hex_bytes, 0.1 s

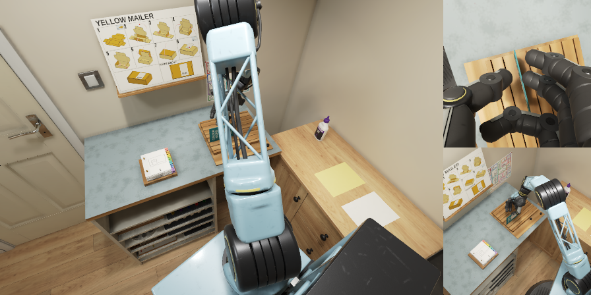R -14 720 807, -42 91 -3, -6 0 100, 12, tips 0 -18 176, 30 19 178, 0 17 178, -30 -25 119. Camera 906, 0 76 65, 100 0 0

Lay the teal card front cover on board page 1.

7B782B7FE8117A2734EBC800800800800800800800800800800800800
